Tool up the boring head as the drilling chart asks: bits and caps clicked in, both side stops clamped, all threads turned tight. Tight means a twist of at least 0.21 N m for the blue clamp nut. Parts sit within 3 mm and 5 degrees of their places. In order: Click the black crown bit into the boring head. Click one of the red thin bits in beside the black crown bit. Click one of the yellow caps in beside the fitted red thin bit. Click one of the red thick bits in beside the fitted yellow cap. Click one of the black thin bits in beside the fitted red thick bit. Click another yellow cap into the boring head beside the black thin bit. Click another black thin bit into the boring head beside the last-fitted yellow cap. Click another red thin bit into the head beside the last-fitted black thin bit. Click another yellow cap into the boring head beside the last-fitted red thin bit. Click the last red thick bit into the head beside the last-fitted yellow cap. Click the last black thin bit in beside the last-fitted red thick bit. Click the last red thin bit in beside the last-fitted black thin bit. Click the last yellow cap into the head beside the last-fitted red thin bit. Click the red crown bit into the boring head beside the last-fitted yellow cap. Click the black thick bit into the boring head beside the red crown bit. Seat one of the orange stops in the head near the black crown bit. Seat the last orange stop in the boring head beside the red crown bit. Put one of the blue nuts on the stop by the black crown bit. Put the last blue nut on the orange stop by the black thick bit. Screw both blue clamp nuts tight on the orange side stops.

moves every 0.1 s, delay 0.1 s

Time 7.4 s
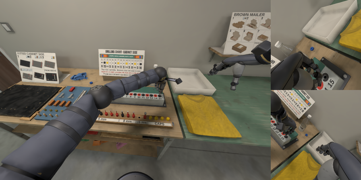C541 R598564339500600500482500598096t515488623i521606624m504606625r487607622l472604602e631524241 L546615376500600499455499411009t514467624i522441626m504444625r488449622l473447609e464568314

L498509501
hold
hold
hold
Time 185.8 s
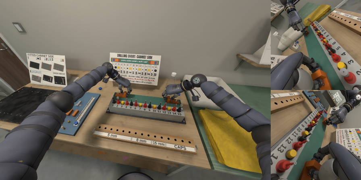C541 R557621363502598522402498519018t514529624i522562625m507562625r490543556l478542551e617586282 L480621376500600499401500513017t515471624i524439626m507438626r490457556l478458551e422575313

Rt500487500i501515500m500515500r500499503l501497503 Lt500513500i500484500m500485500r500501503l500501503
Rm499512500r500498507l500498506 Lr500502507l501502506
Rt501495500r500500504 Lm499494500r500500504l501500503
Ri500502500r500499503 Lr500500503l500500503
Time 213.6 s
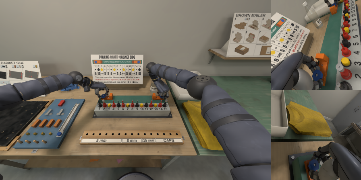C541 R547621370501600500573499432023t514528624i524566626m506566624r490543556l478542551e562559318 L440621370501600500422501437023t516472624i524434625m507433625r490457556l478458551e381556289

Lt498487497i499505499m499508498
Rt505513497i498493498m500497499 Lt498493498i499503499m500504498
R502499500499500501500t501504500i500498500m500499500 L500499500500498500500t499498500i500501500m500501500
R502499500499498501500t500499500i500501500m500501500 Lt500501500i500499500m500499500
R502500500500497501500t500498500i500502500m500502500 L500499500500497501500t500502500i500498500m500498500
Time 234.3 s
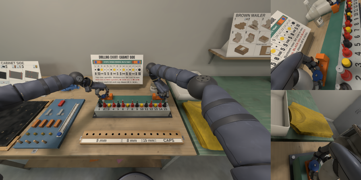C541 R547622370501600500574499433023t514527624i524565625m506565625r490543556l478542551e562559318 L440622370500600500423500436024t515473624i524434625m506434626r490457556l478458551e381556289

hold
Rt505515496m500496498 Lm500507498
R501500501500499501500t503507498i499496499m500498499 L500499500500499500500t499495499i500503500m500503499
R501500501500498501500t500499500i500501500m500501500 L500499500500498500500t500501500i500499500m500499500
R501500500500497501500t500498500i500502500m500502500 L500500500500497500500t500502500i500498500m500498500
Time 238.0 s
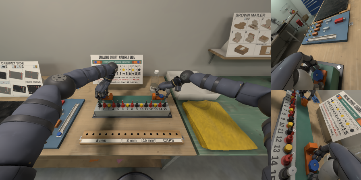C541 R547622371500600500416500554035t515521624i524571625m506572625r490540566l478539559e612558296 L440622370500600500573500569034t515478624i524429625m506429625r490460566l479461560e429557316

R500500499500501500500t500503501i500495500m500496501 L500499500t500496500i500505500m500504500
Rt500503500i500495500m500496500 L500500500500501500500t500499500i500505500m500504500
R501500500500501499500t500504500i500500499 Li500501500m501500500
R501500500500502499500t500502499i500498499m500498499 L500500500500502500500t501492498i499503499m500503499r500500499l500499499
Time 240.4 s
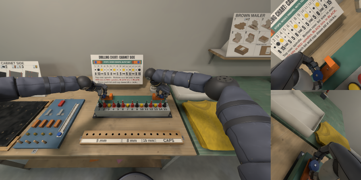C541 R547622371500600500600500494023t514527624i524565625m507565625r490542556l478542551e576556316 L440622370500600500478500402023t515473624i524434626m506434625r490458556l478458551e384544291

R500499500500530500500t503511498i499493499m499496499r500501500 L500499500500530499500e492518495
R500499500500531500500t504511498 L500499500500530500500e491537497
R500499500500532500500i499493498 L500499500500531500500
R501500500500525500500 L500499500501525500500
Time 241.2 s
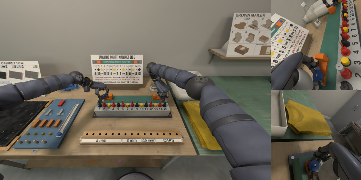C541 R547622371500600500572500431024t514527624i524566626m506565625r490543556l478542551e561559318 L440622370500600500422500438023t515473624i524435626m506434625r490458556l478458551e381556290

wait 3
Rt503509498i499494498m500497499 L500499500500499500500t500488497i499506498m500506498
R500500500500498500500t501503500i500498500m500499500 L500500500500498500500t500496499i500502499m500502499
R500500500500497500500t500499500i500501500m500501500 L500500500500497500500t500501500i500499500m500499500
R500500500500495500500t500498500i500502500m500502500 L500500500500495500500t500502500i500498500m500498500
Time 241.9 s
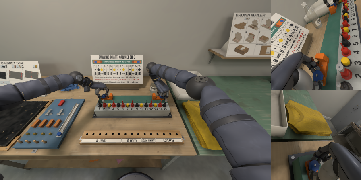C541 R547622371500600500573500432024t514526624i523566626m506566625r490543556l478542551e561559318 L440622370500600500423500437024t515474624i524435625m506434625r490458556l478458551e381556290

R501500500500485500500t500497500i500503500m500503500 L500500500500485500500t500503500i500497500m500497500
R501500500500474500500t500496500i500504500m500504500e517487498 L500500499500475500500t500504500i500496500m500496500e498493498
R500500499500469500500t500496500i500506500m500506500r500500503l500498504 L500499499500470500500t500505500i500494500m500495500r500500503l500502504e499484497
R500499499500469500500i500504500r500499504l500499503 L501500498500469500500t500503500m500496500r500501504l500501503e502487501
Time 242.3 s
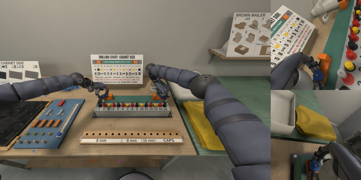C541 R547622371500600500586499449031t514523624i524570626m506569625r490543556l478542551e565556318 L440622370500600500437500422031t515477624i524431625m506431625r490458556l478458551e380553288

R500500500500469500500m501502500r500498507l501498506 L501499499500469500500t500501500r500502507l501502506
R500500500500467500500t501499500r500499504l501500503 L500501500499466500500r500501504l501501504
R500500500500462500500r500501503l500500503 L500500501500461500500r500499503l500500503
R500499500500457500500r500500502l500500502e529483490 L501499501500457500500r500500502l500500502
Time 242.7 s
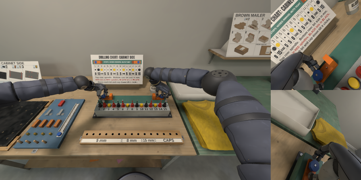C541 R547622371501600500600499494038t514521624i524573626m506573625r490541562l479540556e574551316 L439622370500600500479500402038t515480624i524426625m506427625r490459562l479461557e381550290

R501500500500454500500r500500502 L501499500500453500500r500501503
R501500500499451501500 L501500500500450501500e531498527
R500500500499449501500r500499501l500500501e539490481 L501500501500449501500l501500501
R500500500500449500500r500499501 L501500501500449501500
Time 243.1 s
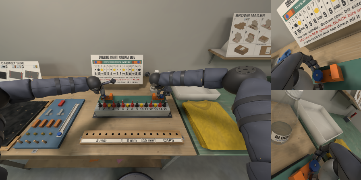C541 R547622371500600500581500558038t515520624i524573626m507573625r490541564l478540558e587545311 L440622370501600500545500411038t515480624i524426625m506427625r490460565l478461559e390550298

R500499499500449500500e538495477 L500500499499448500500
R500500499500450501500r500500501l501499501 L500501498499449500500
R500499500500452501500e530499478 L501500499499451500500
R501500500500454501500 L501501499499454500500
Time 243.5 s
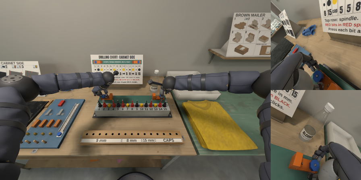C541 R547622371501600499519500598038t515520624i524573626m507573625r490540566l478540559e603543302 L439621370500600501594500465038t515480624i524426625m506427625r490460566l479461559e405552308

R501500501500460501500e513494488 L501501500499460500500e531508511
R501500502500467501500e504494495 L500501499499467500500e527499509
R500499502500471501500e501496498 L500500499499471500500e524496507
R501499501500472500500e508515496 L499500500500472500500e522497506
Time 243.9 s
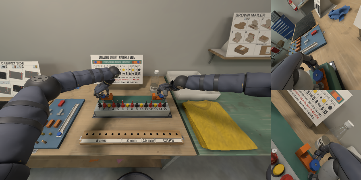C541 R547622370501600499460501592038t515520624i524573626m507573625r490540566l479539560e609541297 L440622370500600500597500524038t515480624i524426625m506427625r490460566l479461559e418555314

R501499501501472500500e513534495 L500499501500472500500
R502501500500471500500e510541497 L500499500500471500500e521504505
R501500500500476501500 L501500499500478500500e517501504
L500500500500489500500
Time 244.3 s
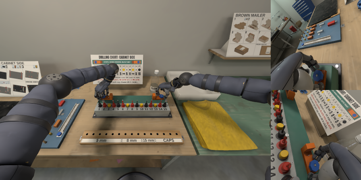C541 R547622371501600500427501568038t515520624i524573626m507573625r490540566l479539560e612552295 L440622370500600500579500562038t515480624i524426625m506427625r490460566l479461559e427556316

L499500500
hold
hold
Rt500505500i500493499m500495500 L500500500500501500500t500495500i500505500m500505500
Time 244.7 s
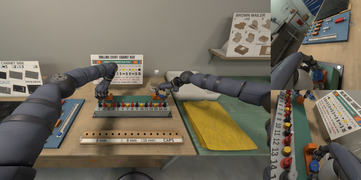C541 R547622371500600500420500560038t515520624i524573626m507573625r490540566l479539560e613555296 L440622370500600500572500569038t515480624i524426625m506427625r490460566l479461559e430556317

R501500500
Ri500494500m500495500 L499500499500501500500i500505500m500505500
R500499500500501500500t500504500i500498500m500495500 L499500499500501500500t500496500i500506500m500505500
Rt500504500i500501500m500495500 L500500499500501500500i500505500m500505500
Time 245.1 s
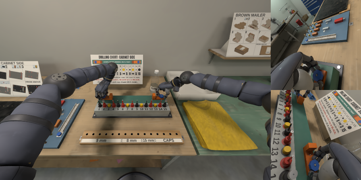C541 R547622371500600500420500560028t515525624i524568625m506568625r490540566l479539560e613555295 L440622370500600500573500569029t515475624i524431625m506432625r490460566l479461559e429556316

R500500499500501499500t500501500m500500499 L500500500500501500500t500501500i500506500m500505500
R500500499500503499500t500505499i499495499m500497498r500500499l500500499 L500500500500503500500t500496499i499502499m500502499
R500500500500505500500t501510497i499492498m499494497r500500497l500500497 L500500500500506500500t501489497i499505498m500504497r500500498l500500498
R500500500500514501500t501506498i500494499m500495498l501500497e500486499 L501500500500514500500t502482496i498507498m500506497r500500497
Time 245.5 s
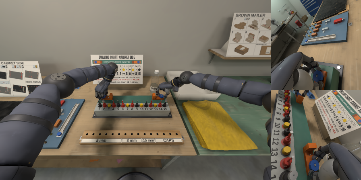C541 R547622371501600500422501562027t515526624i524568625m507568625r490540566l479539560e613554296 L439622370500600500574500567026t515476624i524435626m506435626r490460566l479461559e429555316

R501500500500524500500t501508498m500495499r500500497 L500499500500523500500t501482495m500507497l501500497
R500499499500529500500t502510498i499494499m500496499r500500497l501501497e498483500 L500499500500529500500i499509498r500500497
R499500498500531500500t502510498e498495501 L499499500500531500500t500485496i499510497m500508497r500500497l501499498
R499500499500532500500t503512497i498492498m500494498r500500497l500500498 L500499500500531500500l500500498
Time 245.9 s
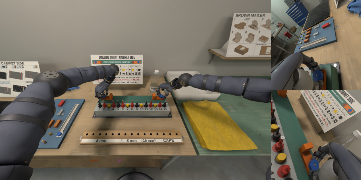C541 R548622371500600500443501582024t514527624i524567625m506566625r490540562l479539556e612548295 L440622370500600500591500542023t516473624i524434626m506434625r490460563l479461556e424552315

R499500500500534500500t503514497i498491498m500493498r500500497l500500498 L500499500500533500500r500500497l500500498e480484492
R499500500500540500500t503514496l500500498 L500499500500539500500
R499499500500545500500r500501497l500501498 L500499500500544500500r500499497l500499498
R499500500500549499500t503515496 L500499500500547499500e467485483
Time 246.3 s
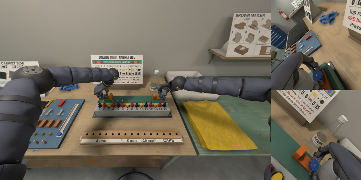C541 R547623371500600500491500600023t514528624i524566625m506565625r490540559l479540553e609548298 L439622370500600500600500491023t516473624i524435625m506434625r490460560l479460554e415546312

R499500500500551499500l500501499e465500525 L500499500500549499500
R500499500500552499500 L500499499500550500500r500499498l500499498
R500499501500552499500t504516496r500501499l500501499 L500499499500550500500
R500500501500552500500e459508521 L500499499500550499500
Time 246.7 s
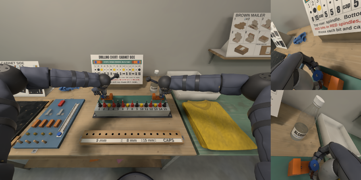C541 R548622371500600500559500580023t514527624i523566625m506564625r490541557l478541552e597549307 L440622370500600500569500428023t516473624i524435625m506434625r490459557l478459552e401541304

R500499500500551500500 L500499499500550499500t499485495r500498499e463511473
R500499500500547500500m500496499r499502499 L500499499501546500500
R500499501499543500500 L500500499501541500500
R500499500499539500500e470510509 L500499499500537499500e489498488
